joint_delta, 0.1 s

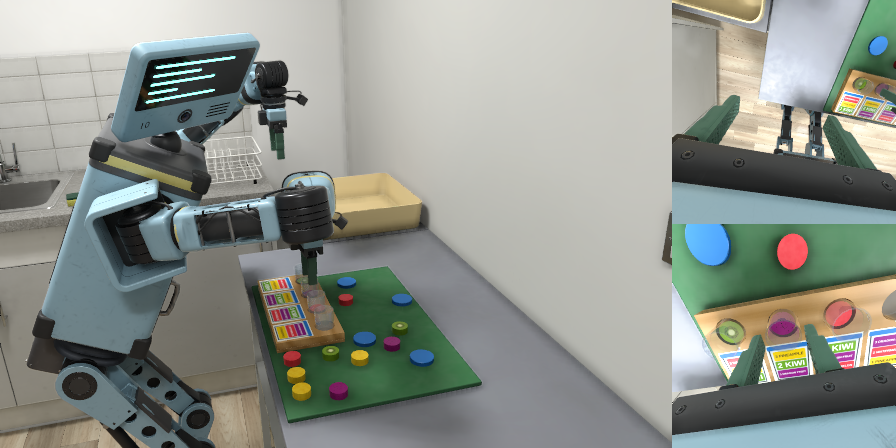R joints 128 33 -104 120 96 -79 82, 407 -112 88, -1 0 -100, 5 -100 0, 48. L joints 145 47 -82 111 -60 109 -110, 398 216 327, 0 0 -100, 0 -100 0, 100. Torso joints 414. Base. Camera 170 -1415 717, 22 91 -35, 97 -25 -4

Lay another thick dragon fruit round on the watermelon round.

R506531504495508488464500 L500499500500500500500500 B500500500
